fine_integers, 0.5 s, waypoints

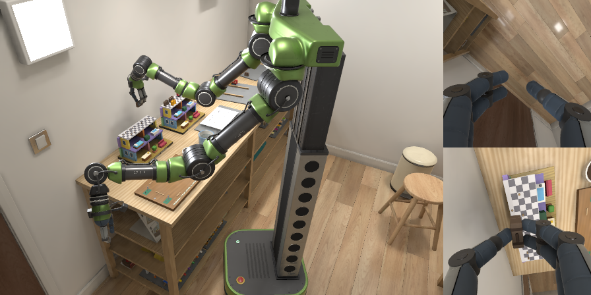R 704 -391 1118, 0 0 -100, -81 58 0, 9, tips 0 -13 145, 12 13 146, -12 13 146. L 675 441 1042, 0 0 -100, -19 98 0, 23, tips 0 21 146, 12 -20 147, -12 -20 146. Base. Camera 302 1222 2000, -2 -80 -59, -100 2 1
70394,-39106,111796,14308,-27952,-36,860,0,-1284,14471,1151,1284,14616,-1152,1288,14611,67488,44091,104226,-3060,31264,11,2327,0,2078,14572,1152,-1957,14679,-1151,-1960,14628,0,0,0

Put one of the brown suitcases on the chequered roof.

75894,-29274,109748,15315,-27214,-358,0,0,311,13771,1152,-113,14017,-1151,-109,14012,67458,44015,104277,-3057,31256,35,2329,0,2081,14570,1151,-1960,14678,-1152,-1955,14628,5,11,-2
